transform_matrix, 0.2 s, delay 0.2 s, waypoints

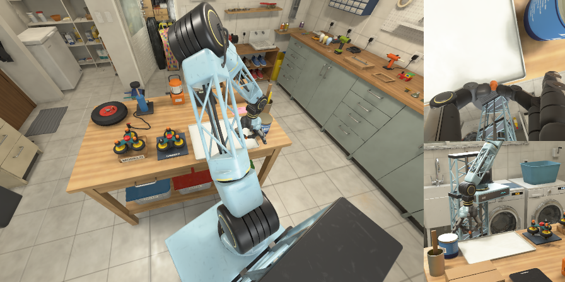R 436 -395 961, 1 0 -100, -64 -77 0, 9, tips 0 -19 158, 30 110 169, 0 14 160, -30 109 169. Camera 4 159 1713, 54 -36 -76, -56 -83 0
matrix: 0.770 -0.638 0.006 0.436 -0.638 -0.770 -0.001 -0.395 0.005 -0.003 -1.000 0.961; gripper: 0.009; thumb: 0.000 -0.019 0.158; index: 0.030 0.110 0.169; middle: 0.000 0.014 0.160; ring: -0.030 0.109 0.169

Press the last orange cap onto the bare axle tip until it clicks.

matrix: 0.766 -0.643 -0.009 0.470 -0.643 -0.766 0.001 -0.334 -0.007 0.005 -1.000 1.031; gripper: 0.000; thumb: 0.000 -0.016 0.156; index: 0.030 0.115 0.164; middle: 0.000 0.010 0.158; ring: -0.030 0.108 0.169
